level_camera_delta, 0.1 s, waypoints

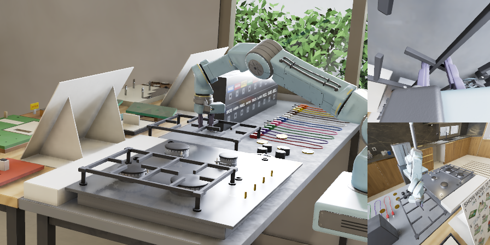R 91 520 2107, 1 100 0, 95 -1 33, 27. Base. Camera 585, 1 23 97, 100 -5 0

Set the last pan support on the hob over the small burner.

R499452490501500499473 B500500500
